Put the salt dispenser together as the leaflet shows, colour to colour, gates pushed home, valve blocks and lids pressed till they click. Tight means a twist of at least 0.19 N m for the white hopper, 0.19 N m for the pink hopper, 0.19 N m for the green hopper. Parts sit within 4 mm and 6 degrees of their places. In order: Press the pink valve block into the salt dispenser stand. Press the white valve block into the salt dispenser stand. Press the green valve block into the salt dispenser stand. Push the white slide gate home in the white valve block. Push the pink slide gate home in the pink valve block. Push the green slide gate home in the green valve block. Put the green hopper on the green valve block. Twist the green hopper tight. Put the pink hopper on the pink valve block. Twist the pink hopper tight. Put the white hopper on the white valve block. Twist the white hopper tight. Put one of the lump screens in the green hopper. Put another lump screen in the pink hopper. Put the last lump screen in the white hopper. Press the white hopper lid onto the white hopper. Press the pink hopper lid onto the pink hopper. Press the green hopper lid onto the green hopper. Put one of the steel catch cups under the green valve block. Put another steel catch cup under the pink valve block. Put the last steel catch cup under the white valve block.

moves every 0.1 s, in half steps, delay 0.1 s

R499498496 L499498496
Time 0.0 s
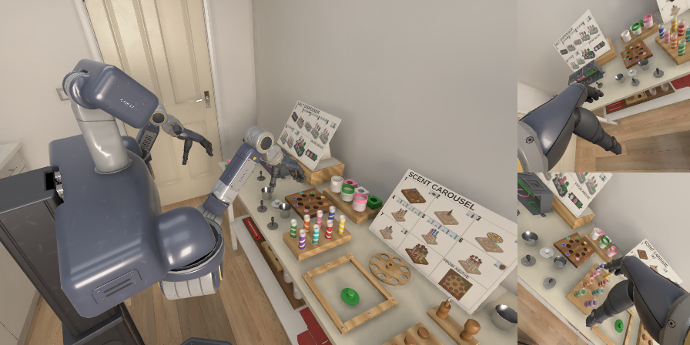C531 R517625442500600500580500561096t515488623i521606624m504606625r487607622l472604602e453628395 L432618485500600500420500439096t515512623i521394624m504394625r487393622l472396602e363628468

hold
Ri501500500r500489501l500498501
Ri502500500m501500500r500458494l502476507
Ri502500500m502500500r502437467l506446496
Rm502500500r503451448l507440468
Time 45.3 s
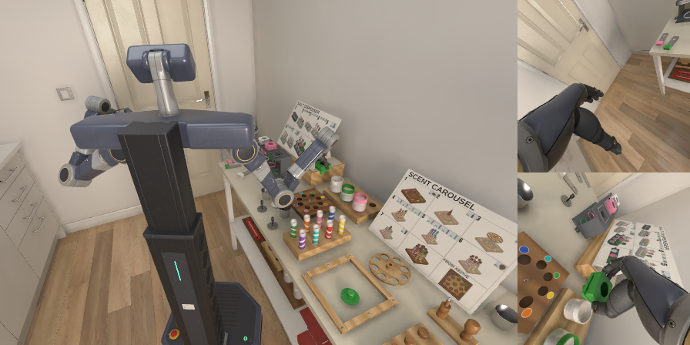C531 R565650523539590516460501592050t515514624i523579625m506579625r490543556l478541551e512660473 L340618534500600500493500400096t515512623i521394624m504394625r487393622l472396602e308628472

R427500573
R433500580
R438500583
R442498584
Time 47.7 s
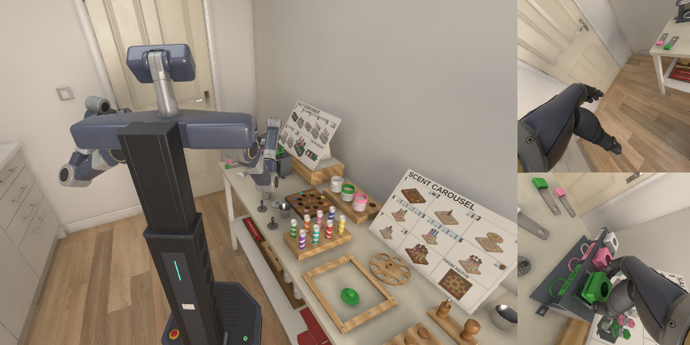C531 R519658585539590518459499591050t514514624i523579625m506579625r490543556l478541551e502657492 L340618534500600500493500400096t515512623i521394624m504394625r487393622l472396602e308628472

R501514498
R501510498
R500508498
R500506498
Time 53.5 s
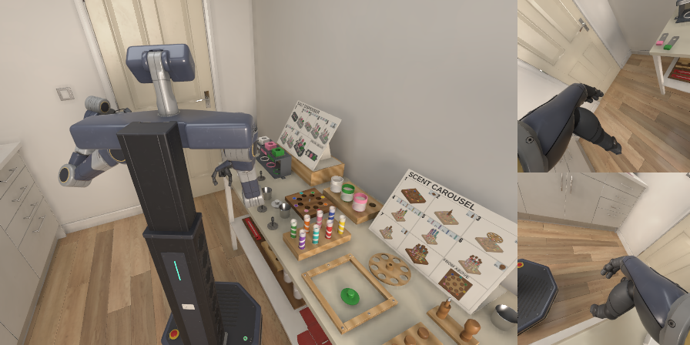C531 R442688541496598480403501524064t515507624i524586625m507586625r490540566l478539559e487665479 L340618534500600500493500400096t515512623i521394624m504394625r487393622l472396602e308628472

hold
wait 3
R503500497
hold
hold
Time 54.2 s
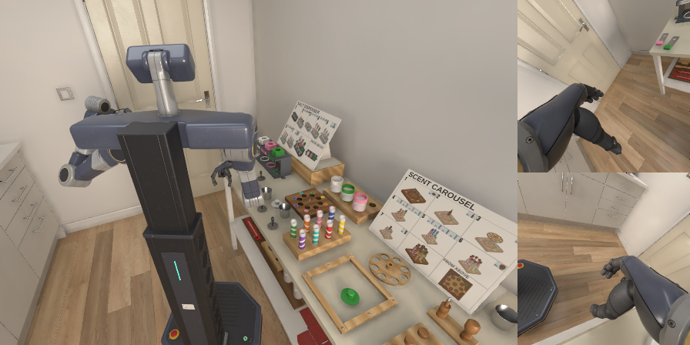C531 R442688541495598480403500524064t515507624i524586625m507586625r490540566l478539559e487665479 L340618534500600500493500400096t515512623i521394624m504394625r487393622l472396602e308628472

hold
Ri500501501m500499500
Rt500496501i498506501m499489498
Rt500489501i495513501m498468481
Rt500484499i493516498m499462463
Rt500486498i494512497m501473459
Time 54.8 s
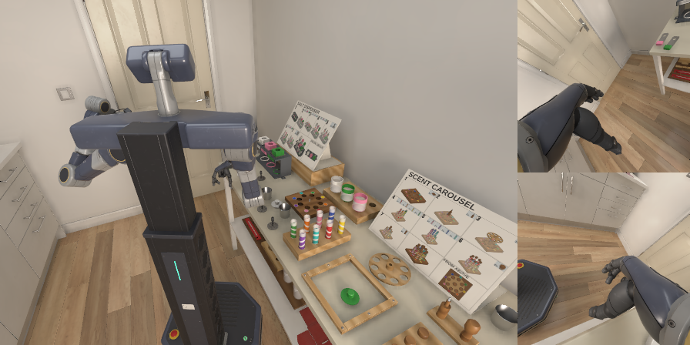C531 R442688541495598480403500524065t515497625i519600626m505554605r490540566l478539559e487665479 L340618534500600500493500400096t515512623i521394624m504394625r487393622l472396602e308628472

Rt500491498
hold
Rm500499494
Rm500500495
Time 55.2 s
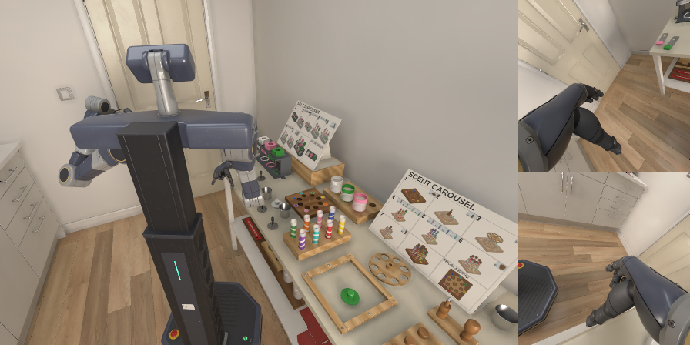C531 R442688541495598480403500524070t515488623i515603625m506543578r490540566l478539559e487665479 L340618534500600500493500400096t515512623i521394624m504394625r487393622l472396602e308628472

hold
B501501500
B505505493
R501500498 B512512481
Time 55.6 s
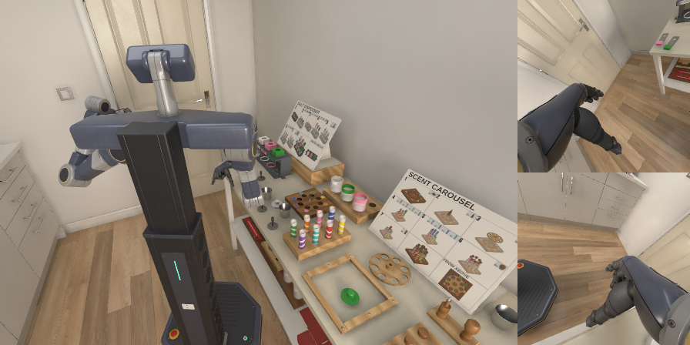C531 R442687541495598480403500525071t515488623i515603625m506544574r490540566l478539559e486665479 L340618535500600500492500400096t515512623i521394624m504394625r487393622l472396602e308628473

B521519467
B529526455
B535533444
B541537436
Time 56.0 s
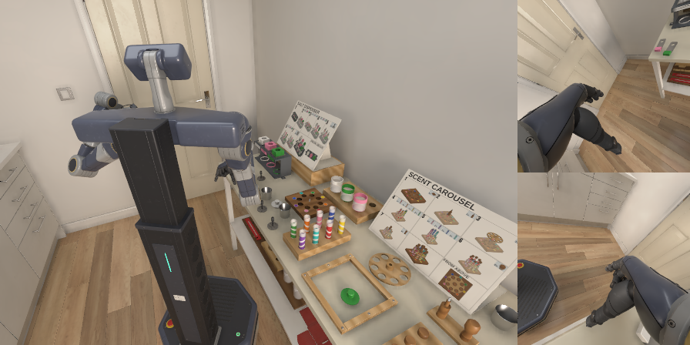C531 R446688551493598481407500538071t515488623i515603625m506544574r490540566l478539559e481665484 L344618559500600500479500402096t515512623i521394624m504394625r487393622l472396602e303628502

B545539430
B546540428
B545540428
B544539431
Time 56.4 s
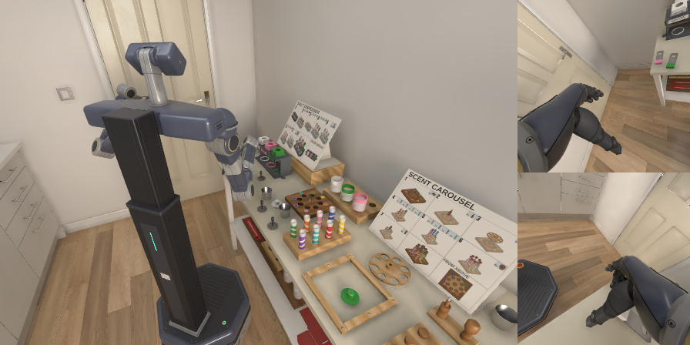C531 R454688567489598483418501557071t515488623i515603625m506544574r490540566l478539559e474665493 L356618597500600499458500409096t515512623i521394624m504394625r487393622l472396602e304628549

B540536437
R501498496 B534531446
B527525456
B520518468
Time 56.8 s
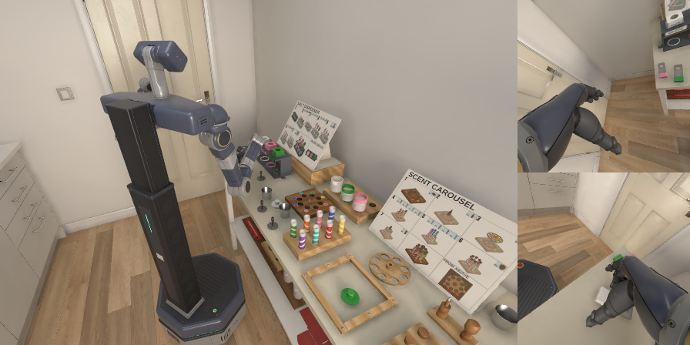C531 R463688577486598485429501570071t515488623i515603625m506544574r490540566l478539559e470666500 L372618624500600499443499418096t515512623i521394624m504394625r487393622l472396602e312627585

B511511482
hold
hold
hold
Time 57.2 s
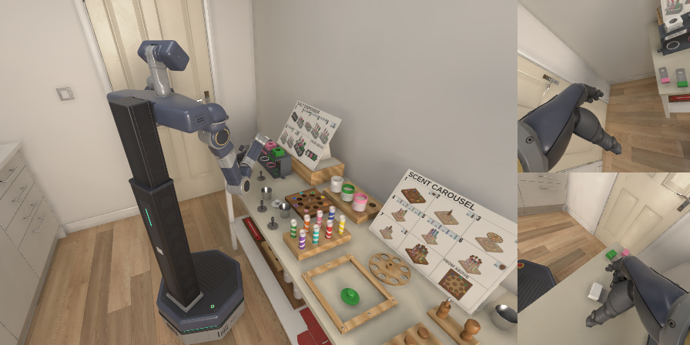C531 R465688578485598486431500573071t515488623i515603625m506544574r490540566l478539559e469666502 L375618627500600500441500420096t515512623i521394624m504394625r487393622l472396602e314627592

hold
hold
hold
hold
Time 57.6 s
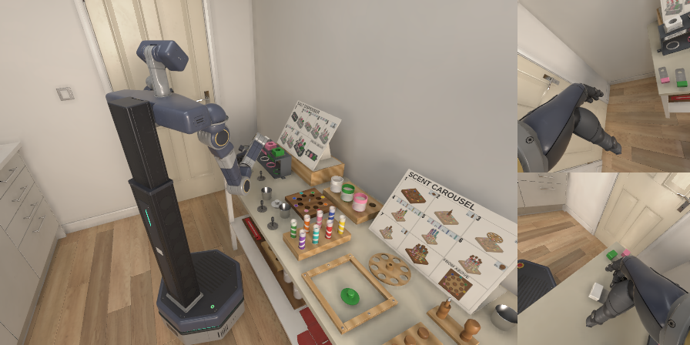C531 R465688579486598486431500572071t515488623i515603625m506544574r490540566l478539559e469665502 L375618628500600499441500420096t515512623i521394624m504394625r487393622l472396602e314628592

hold
hold
hold
hold
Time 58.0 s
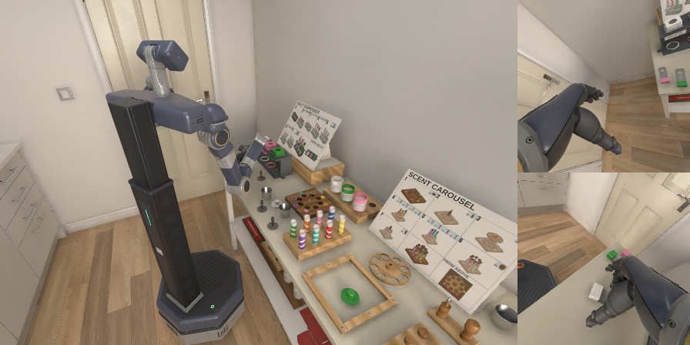C531 R465688578486598486431500572071t515488623i515603625m506544574r490540566l478539559e469666502 L375618627500600500441500420096t515512623i521394624m504394625r487393622l472396602e314628592

hold
hold
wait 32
R498498499t500508502i499497501
R495498497500498502500t500517502i499488501
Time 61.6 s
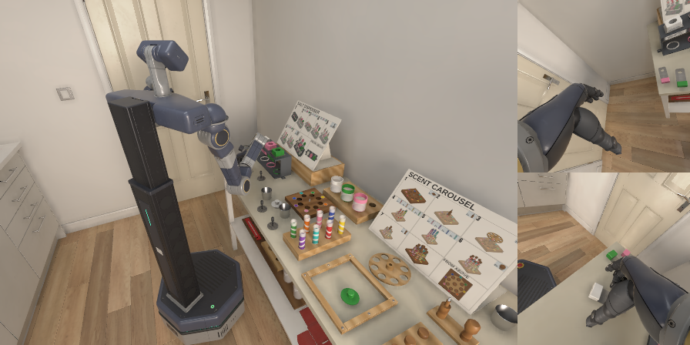C531 R464688578485598486431500572069t515489623i515602625m506544574r490540566l478539559e469666502 L375618627500600500441500420096t515512623i521394624m504394625r487393622l472396602e314628592

Ri500488501
R500500498t500510500i500490500
R500500498t500508499i500491499
Rt500510499i500491499
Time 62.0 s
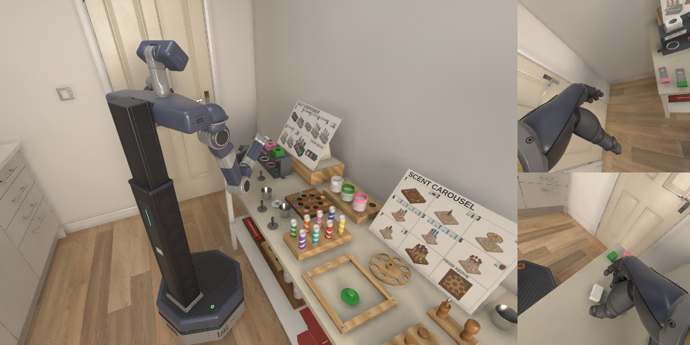C531 R464688578485598486430500572044t515507625i515587626m506544574r490540566l478539559e469666502 L375618627500600500441500420096t515512623i521394624m504394625r487393622l472396602e314628592

Rt500510500i500490500
Rt501511500i501490500m500500499r500500499l501500499
Rt500501500i500497500m501500500r499500500l501500500
R501500496t501506499i501491499m500500499
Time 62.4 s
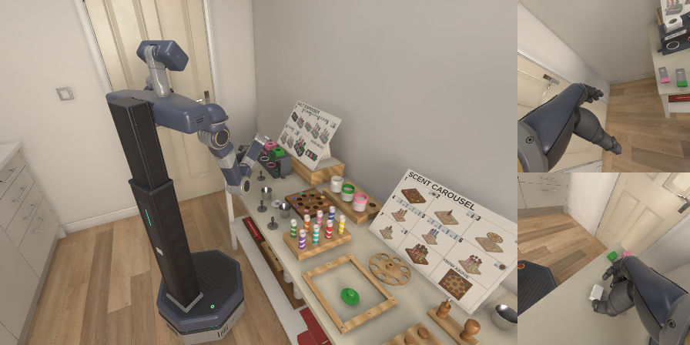C531 R464688578485598486430500572027t515518624i515576625m506543574r490540566l479539559e469666502 L375618627500600500441500420096t515512623i521394624m504394625r487393622l472396602e314628592

Rt500498500i500502500m500500501
hold
hold
R500508498r501500500
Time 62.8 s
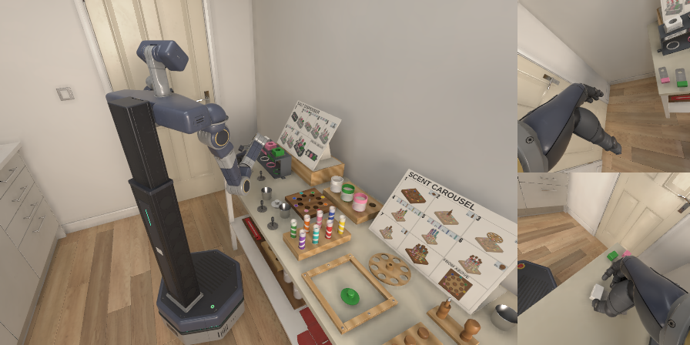C531 R464688578485598486430500572029t515517624i515577625m506543574r490540566l479539559e469666502 L375618627500600500441500420096t515512623i521394624m504394625r487393622l472396602e314628592

R500518498
R501524496
R501524498
R500522498
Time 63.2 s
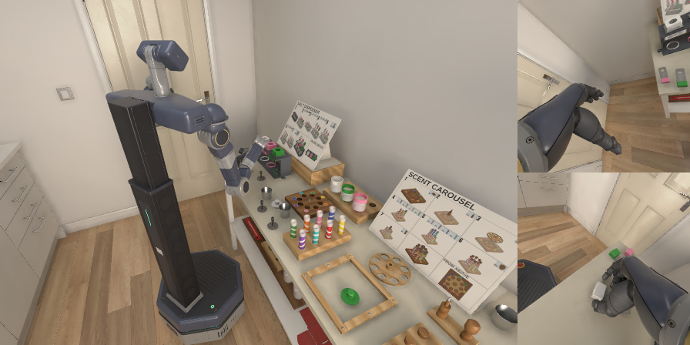C531 R464693578485598486430500572029t515516624i515577625m506543575r491540566l479539559e468666501 L375618627500600500441500420096t515512623i521394624m504394625r487393622l472396602e314628592

R500518498
R501510498
hold
hold
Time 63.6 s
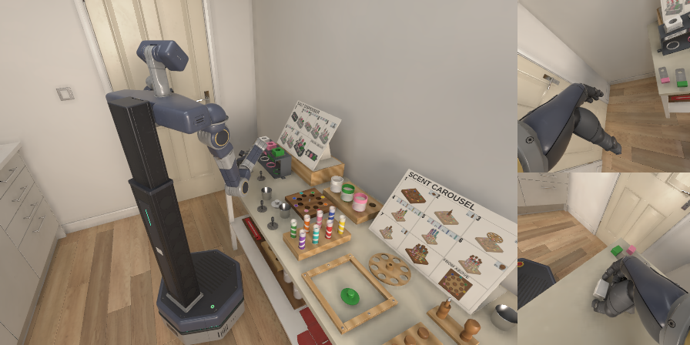C531 R464695578485598486430500572029t515516624i515577625m506543575r491540566l479539559e467666500 L375618627500600500441500420096t515512623i521394624m504394625r487393622l472396602e314628592

hold
Rt500505500i500495500
hold
Rt500505500i500495500
Rt500504500i500495500
Rt500504500
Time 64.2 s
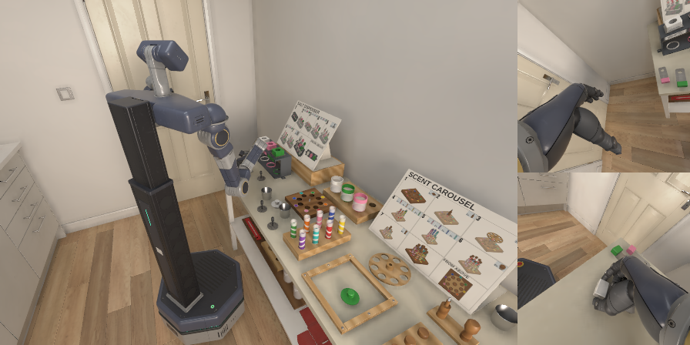C531 R464695578485598486430500572022t515521624i515572625m506543575r491540566l479539559e467666500 L375618627500600500441500420096t515512623i521394624m504394625r487393622l472396602e314628592

Rt500504500i500495500
Rt500503499i500497499
Rt500510497i501489497m500500498r500500498l500500498
Rt501518495i502482495m500500497r500500497
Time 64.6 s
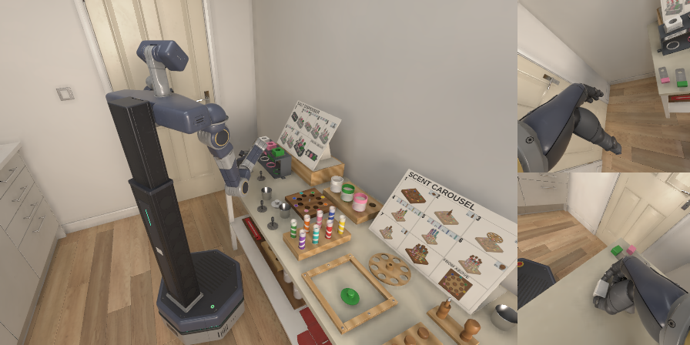C531 R464695578485598486430500572018t515523624i515569625m506544574r491540566l479539559e467666500 L375618627500600500441500420096t515512623i521394624m504394625r487393622l472396602e314628592

Rt502521494i503480494m500500497l500500497
R500492498i503480494m500500497r500500497
R500478498m500500497r500500497l501501498
R499462504500504498500m500500497l501501498
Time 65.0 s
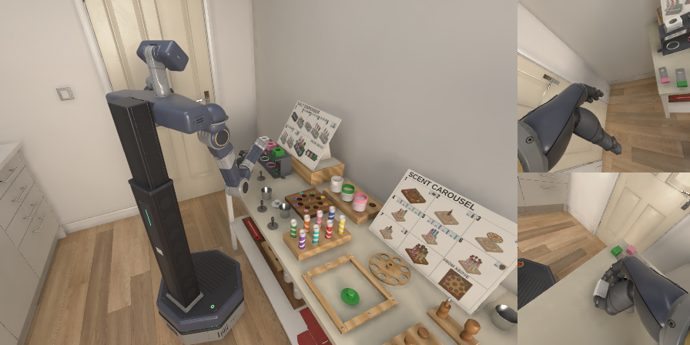C531 R464693578485598485430500572017t515525624i516569625m506544570r491540562l479540556e467666501 L375618627500600500441500420096t515512623i521394624m504394625r487393622l472396602e314628592

R500450516500506498500m500500497r499500497l500501498
R500442535502510500500
R497440556502518500500m500500497r500501497l500500498
R496440569501522498500
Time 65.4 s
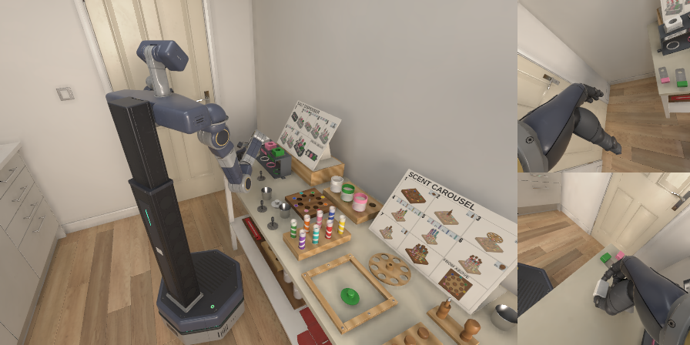C531 R464681586485598487437500578017t515525624i516569625m506544566r490540559l479541553e472663508 L375618627500600500441500420096t515512623i521394624m504394625r487393622l472396602e314628592

R497440571501524498500m500500497r500501498l500501498
R499440570503524497500
R498440568503522497500
R505446565503520497500m500501499r500501499l500500499
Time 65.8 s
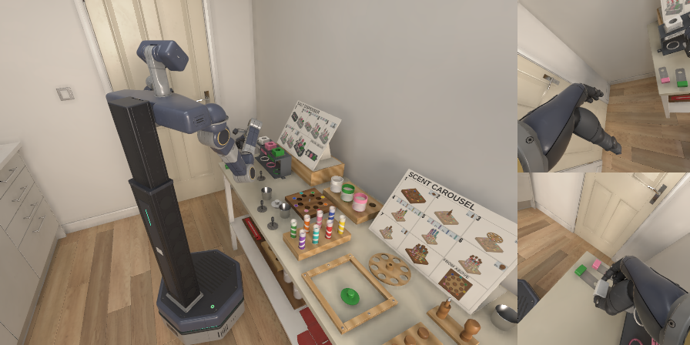C531 R463668603485598491452501588017t515525624i516569625m506544564r490541557l478542552e476656521 L375618628500600500441500420096t515512623i521394624m504394625r487393622l472396602e314628592

R516458556501516498500
R524472541502510500500
R530486524502506500500r499502499
R525494510
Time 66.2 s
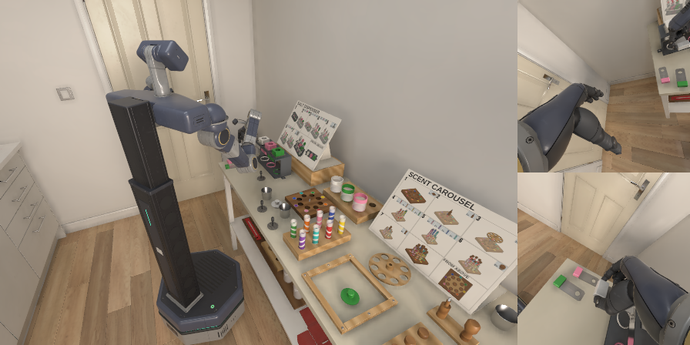C531 R467662613485599492460501591017t515525624i516569625m506545563r490542556l478541551e479650528 L375618628500600500441500420096t515512623i521394624m504394625r487393622l472396602e314628592

hold
R501498498502500500500
hold
hold
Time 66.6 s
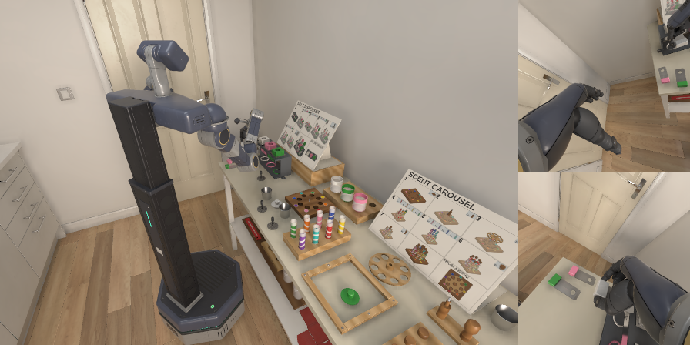C531 R469662614485599493460500592017t515525624i516569625m506545563r490543555l478542551e479650529 L375618627500600500441500420096t515512623i521394624m504394625r487393622l472396602e314628592

R506500501502502500500
R513500503
R517500504502502500500
R515498504
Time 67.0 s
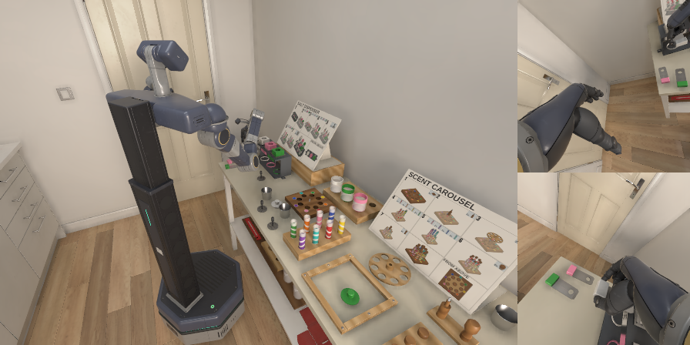C531 R471662615485599494461500592017t515525624i516569625m506545563r490543555l478542551e480649529 L375618627500600500441500420096t515512623i521394624m504394625r487393622l472396602e314628592

R513498503
R513498503
R513498501
R510498500
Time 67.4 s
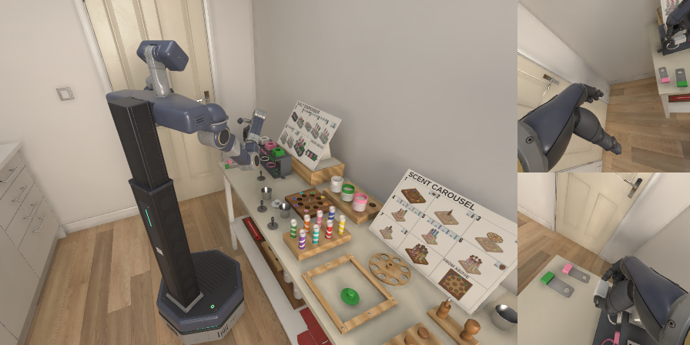C531 R474662616485599495461499592017t515525624i516569625m506545563r490543555l478542551e481648530 L375618628500600500441500420096t515512623i521394624m504394625r487393622l472396602e314628592

hold
R502498500
R500498498
hold
R501500498
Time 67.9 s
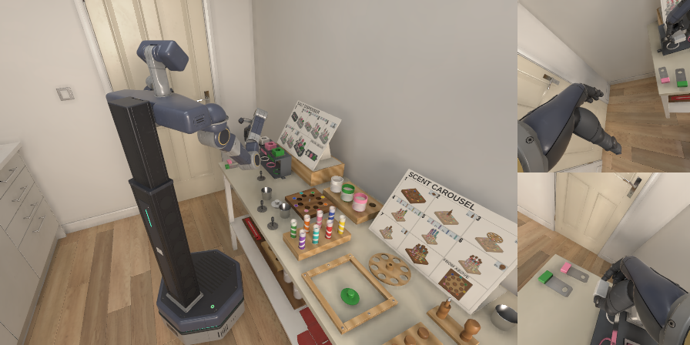C531 R475662616485599495461499592017t515525624i516569625m506545563r490543555l478542551e481648530 L375618627500600500441500420096t515512623i521394624m504394625r487393622l472396602e314628592

R513498503t503520495
R527498508
R538498511
R543498514
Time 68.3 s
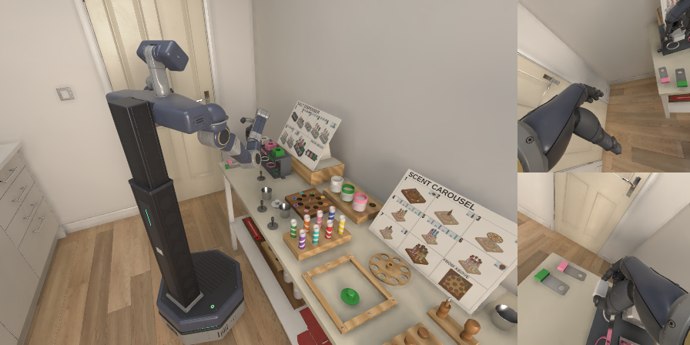C531 R480662619485599494461499592017t516525624i516569625m506545563r490543555l478542551e483645532 L375618627500600500441500420096t515512623i521394624m504394625r487393622l472396602e314628592

R543498516
R541498515
R531496511
R522498507
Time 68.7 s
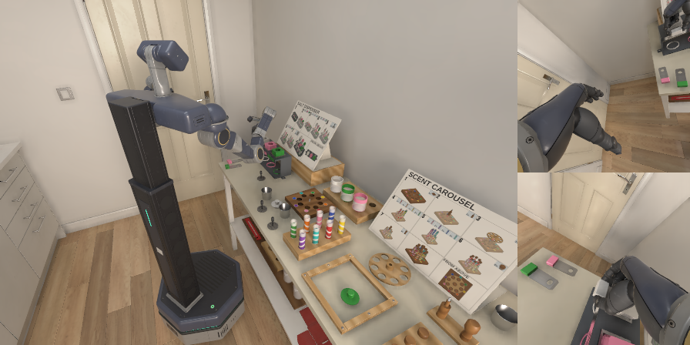C531 R488662623485599494461499592017t516525624i516569625m506545563r490543555l478542551e486640535 L375618628500600500441500420096t515512623i521394624m504394625r487393622l472396602e314628592

R517498504
R517498504
R515498503
R511498502
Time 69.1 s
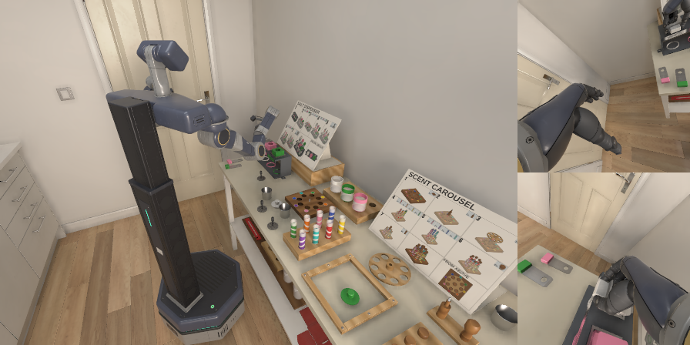C531 R492662624485599494461499592017t516525624i516569625m506545563r490543555l478542551e488638536 L375618627500600500441500420096t515512623i521394624m504394625r487393622l472396602e314628592

R508498500
R506498499502502500500
hold
hold
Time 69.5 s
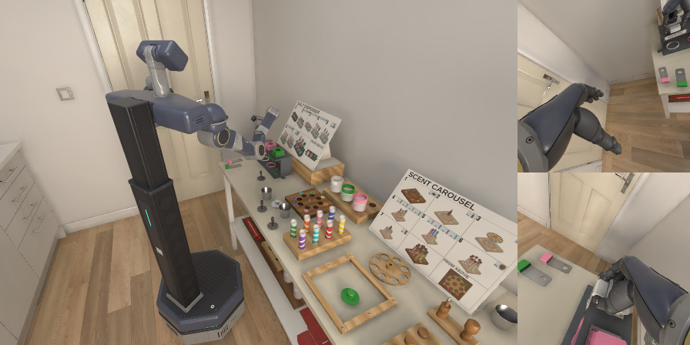C531 R492662624485599495461499592017t517524624i517569625m506545563r490543555l478542551e488638536 L375618627500600500441500420096t515512623i521394624m504394625r487393622l472396602e314628592

Rt501516496i501485496
Rt500505499i500495499
Rt500499500i500501500
Rt500498500i500502500
Rt500497500i500503500
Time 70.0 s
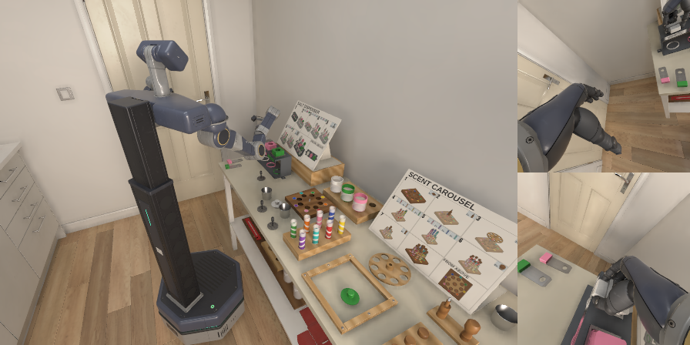C531 R492662624485599495461499592020t517523624i516570625m506545563r490543555l478542551e488637536 L375618627500600500441500420096t515512623i521394624m504394625r487393622l472396602e314628592

Rt499496500i500504500
Rt499495500i500506500m500499505r500498504l501499504
Rt499496500i499504500m500498507l500499503
Rt499498500m500499507r500498507l501498506
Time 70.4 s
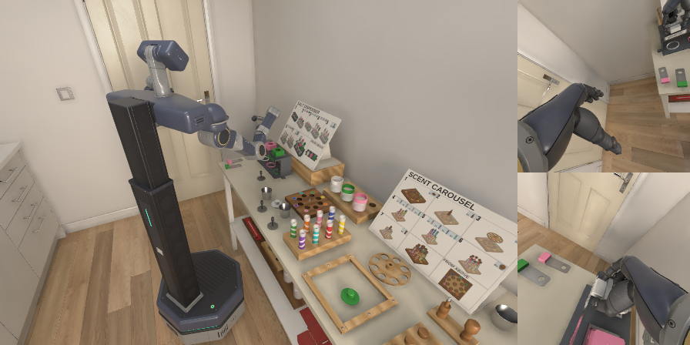C531 R493662624485599495462499592027t517518624i516576625m506544566r490542558l478541553e488638536 L375618628500600500441500420096t515512623i521394624m504394625r487393622l472396602e314628592

Rt499499500m500500506r500499504l500500503
R500496498l500500503
R497482497m500501503r500500502l500500502
R490468494
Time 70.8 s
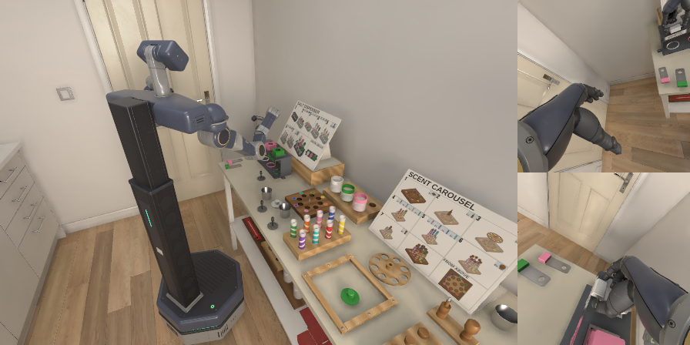C531 R492661624485599495462499592028t516517624i516577625m506543573r490541563l478540557e488637536 L375618628500600500441500420096t515512623i521394624m504394625r487393622l472396602e314628592

R469472493m500500501r500500502
R445490493499498502500r500500502l501500501
R422518494
R410542495499498502500
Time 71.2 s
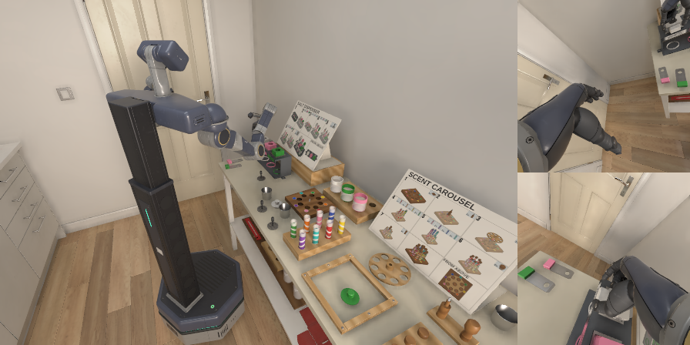C531 R484658624485599494461499592028t516517624i515577625m506544574r490541565l478540559e484641536 L375618627500600500441500420096t515512623i521394624m504394625r487393622l472396602e314628592

R410558495499496502500l500499501
R414562494499496502500
R416564494499498502500
R418566493499498502500
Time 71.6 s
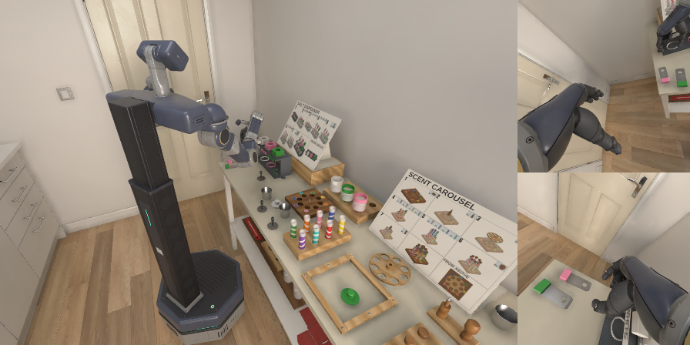C531 R464671623483598493459500591028t516517624i515577625m506543574r490541566l478539560e475649532 L375618628500600500441500420096t515512623i521394624m504394625r487393622l472396602e314628592

R419566495
R423562496500498502500
R441546494500498502500
R462530495
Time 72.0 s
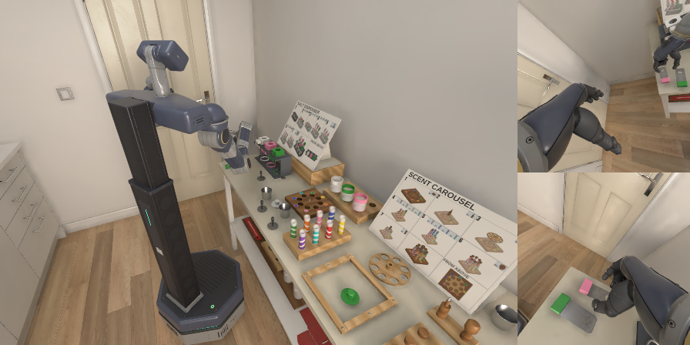C531 R446685622482598491457500590028t516517624i515577625m506543574r490541566l478539560e469654529 L375618627500600500441500420096t515512623i521394624m504394625r487393622l472396602e314628592

R481514496500500502500
hold
R501498498
hold
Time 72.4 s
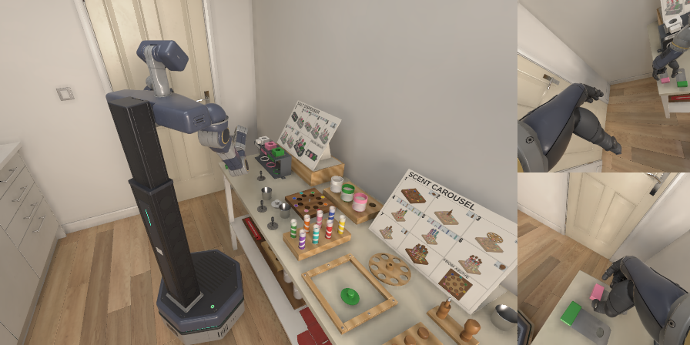C531 R442688622481598491457500590028t516517624i515577625m506543574r490541566l478539560e468655528 L375618627500600500441500420096t515512623i521394624m504394625r487393622l472396602e314628592

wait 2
R501508498
R501518498
R500522498
R500524498
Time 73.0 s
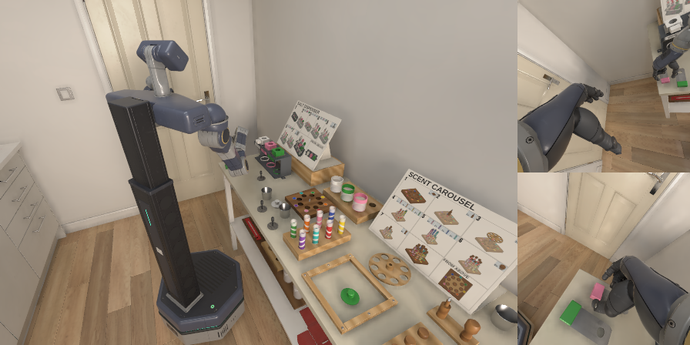C531 R443691622481598491457500590028t516517624i515577625m506543574r490541566l478539560e467655528 L375618627500600500441500420096t515512623i521394624m504394625r487393622l472396602e314628592

R500522498
R499518496
R501508498500500500500
R501500498
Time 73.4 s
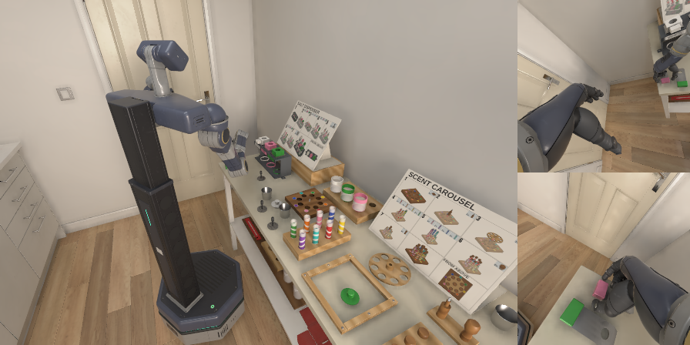C531 R442695622481598491457500590028t516517624i515577625m506543574r490541566l478539560e467656527 L375618627500600500441500420096t515512623i521394624m504394625r487393622l472396602e314628592

hold
hold
Rt499505500i499496500
hold
Rt500505500i500496500
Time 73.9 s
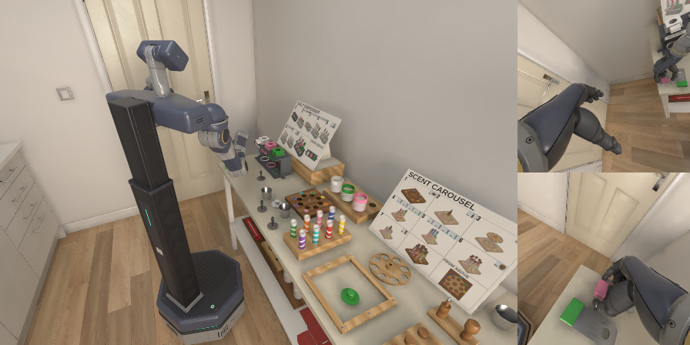C531 R443695622481598491457500590024t515520624i515574625m506543574r490541566l478539560e467656527 L375618627500600500441500420096t515512623i521394624m504394625r487393622l472396602e314628592

Rt500504500i500495500
Rt500504500
Rt500504500i500495500
Rt500503499
Rt501511497i502489497m500500498r500500498l501501498
